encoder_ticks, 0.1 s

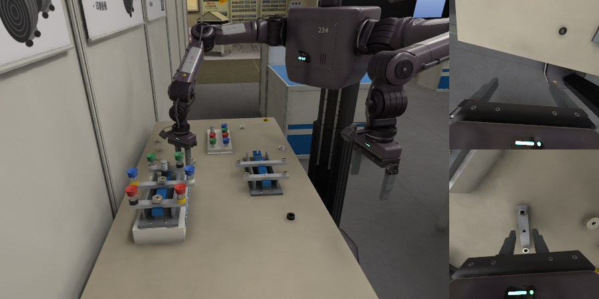R joints 90 38 -126 75 -54 9 -63, 535 -292 36, 0 0 -100, 22 -98 0, 35. L joints 123 69 -134 106 -74 7 92, 436 383 190, 0 0 -100, -52 -86 0, 110. Torso joints 815. Base. Camera 1149 624 609, -61 -66 -44, -73 68 -2
3068,2478,610,2898,1431,2145,1331,35,3442,2832,524,3249,1204,2129,3095,110,815,0,0,2048

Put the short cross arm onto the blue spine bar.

3045,2469,609,2878,1449,2141,1328,35,3443,2833,524,3250,1203,2129,3095,110,815,0,0,2048
